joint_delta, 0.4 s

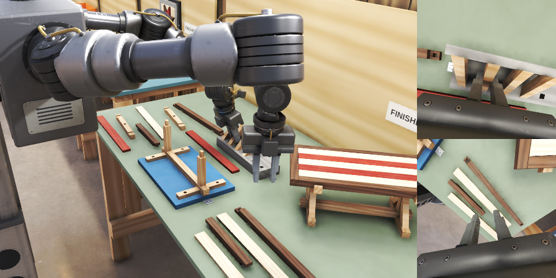R joints 112 56 -121 118 -73 5 -91, 445 -389 207, 0 0 -100, 87 -49 0, 28. L joints 83 0 -115 60 -55 -12 -28, 659 54 56, 34 0 -94, 0 -100 0, 15. Torso joints 822. Base. Camera -66 -1016 714, 44 77 -46, 87 -49 1

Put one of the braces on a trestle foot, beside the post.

L510504506512490500506485 B500500500
